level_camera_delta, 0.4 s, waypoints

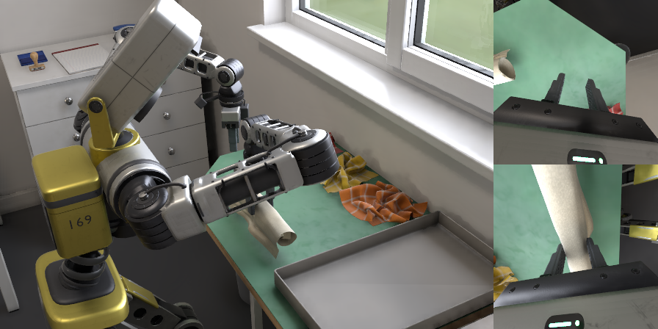R -6 800 1169, 0 100 0, -90 0 -43, 39. L -73 764 1433, 0 100 0, 8 0 100, 41. Base. Camera 875, -3 50 86, 100 5 0

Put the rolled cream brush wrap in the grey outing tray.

R503487500500500500490 L500500500
